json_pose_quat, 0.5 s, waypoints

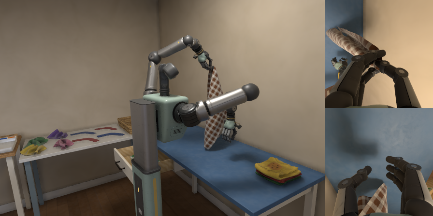R 497 -151 1001, 0 2 -100, -100 0 0, 35, tips 0 -27 145, 23 25 147, 0 26 147, -23 25 146. L 543 96 1513, 67 -1 -75, 75 0 67, 0, tips 0 -1 140, 23 6 141, 0 -13 149, -23 4 142. Base. Camera -656 -1152 1559, 50 84 -21, 85 -52 -5
{"right": {"position": [0.497, -0.151, 1.001], "rotation": [0.008, -0.706, 0.708, 0.007], "gripper": 0.035, "thumb": [0.000, -0.027, 0.145], "index": [0.023, 0.025, 0.147], "middle": [0.000, 0.026, 0.147], "ring": [-0.023, 0.025, 0.146]}, "left": {"position": [0.543, 0.096, 1.513], "rotation": [0.254, 0.662, 0.660, 0.250], "gripper": 0.000, "thumb": [0.000, -0.001, 0.140], "index": [0.023, 0.006, 0.141], "middle": [0.000, -0.013, 0.149], "ring": [-0.023, 0.004, 0.142]}, "base": [0.000, 0.000, 0.000]}

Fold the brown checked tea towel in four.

{"right": {"position": [0.497, -0.150, 1.001]}, "left": {"position": [0.542, 0.097, 1.512], "rotation": [0.255, 0.662, 0.659, 0.250], "thumb": [0.000, -0.013, 0.133], "middle": [0.000, 0.006, 0.140], "ring": [-0.023, 0.006, 0.141]}}
